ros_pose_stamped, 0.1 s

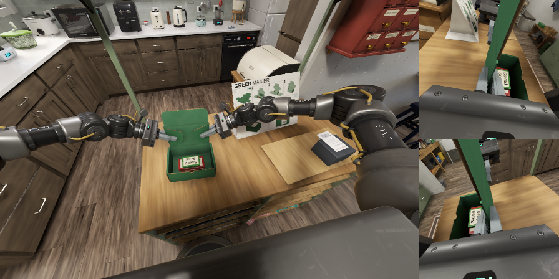R 568 -70 994, 3 90 -43, 100 -3 0, 7. L 575 56 993, -6 -90 -42, -100 7 0, 8. Base. Head -11 49. Camera 150 -16 1450, 64 -13 -76, -20 -98 0
right_pose: {position: {x: 0.5679, y: -0.0700, z: 0.9937}, orientation: {x: -0.607, y: -0.587, z: -0.386, w: 0.371}}
right_gripper: {position: 0.0071}
left_pose: {position: {x: 0.5753, y: 0.0559, z: 0.9928}, orientation: {x: 0.575, y: -0.618, z: 0.366, w: 0.392}}
left_gripper: {position: 0.0083}
base: {forward: 0.0000, left: 0.0000, turn_left: 0.000}
head: {pan: -0.199, tilt: 0.849}

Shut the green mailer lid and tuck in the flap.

right_pose: {position: {x: 0.5668, y: -0.0657, z: 0.9940}, orientation: {x: -0.607, y: -0.586, z: -0.387, w: 0.372}}
right_gripper: {position: 0.0000}
left_pose: {position: {x: 0.5692, y: 0.0637, z: 0.9932}, orientation: {x: 0.580, y: -0.613, z: 0.369, w: 0.389}}
left_gripper: {position: 0.0483}
head: {pan: -0.198, tilt: 0.849}
